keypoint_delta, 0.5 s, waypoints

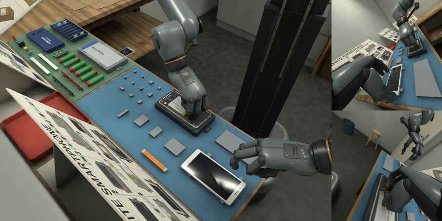R 77 570 526, 1 100 1, 57 1 -82, 0, tips 17 35 108, 25 56 108, 6 44 75, -13 40 67. L 194 523 300, -33 94 8, 91 34 -23, 60, tips 17 -8 124, 27 -84 125, 6 -85 124, -13 -41 67. Camera 604, 0 74 67, 100 1 0

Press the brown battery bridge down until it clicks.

R500518500497500504502500496t500502500i500500500m500500498r500501499 L500500500504502499496498501t500501500i500500500m500500500r500500499
